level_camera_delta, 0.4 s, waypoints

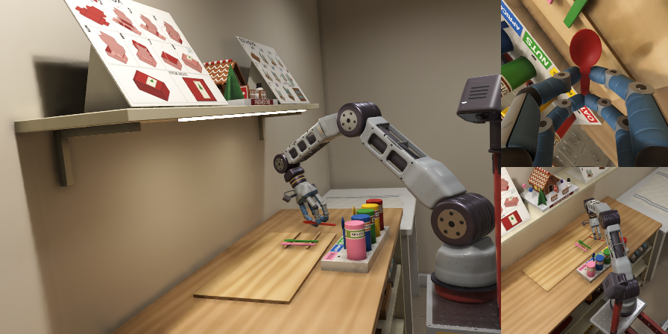R 219 390 1599, 39 83 -40, -33 53 78, 7, tips 19 -10 147, 18 13 147, -18 5 146, -18 -6 146. Base. Camera 467, -1 11 99, 100 9 0

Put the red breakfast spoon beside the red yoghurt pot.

R537488512460449520493t500511495i500483493m500487494r500513494
